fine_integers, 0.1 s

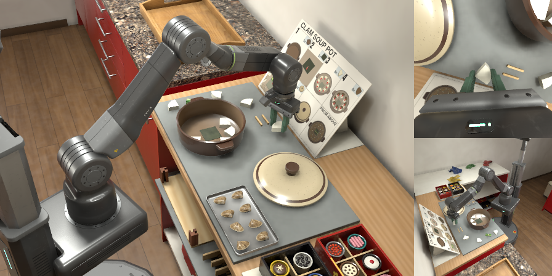R 690 -175 58, 0 0 -100, -4 100 0, 35. Base. Camera -408 -944 1179, 52 53 -67, 72 -69 2
69003,-17465,5845,-688,31375,-43,3497,0,0,0

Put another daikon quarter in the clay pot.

66791,-15471,10063,-2193,31313,-29,3330,-11,-2,1
